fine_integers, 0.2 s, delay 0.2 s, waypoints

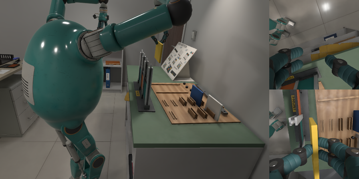R 388 -256 372, 7 -4 -100, 78 -63 8, 2, tips 0 -8 144, 12 11 146, -12 11 146. L 379 268 359, 0 1 -100, 89 45 0, 35, tips 0 27 145, 12 -26 147, -12 -26 147. Base. Camera -353 -835 482, 65 65 -40, 72 -69 6
38797,-25620,37178,27746,13292,740,204,0,-827,14418,1152,1085,14616,-1151,1088,14623,37890,26793,35878,-16387,-26727,-115,3532,0,2654,14533,1151,-2591,14716,-1152,-2586,14678,0,0,0

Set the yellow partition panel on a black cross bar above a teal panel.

36401,-23571,37858,27906,13217,664,0,0,2036,12553,1151,-1470,13206,-1151,-1370,13284,37864,26749,35942,-16389,-26729,-115,3567,0,2662,14530,1152,-2685,14709,-1151,-2597,14672,5,6,0
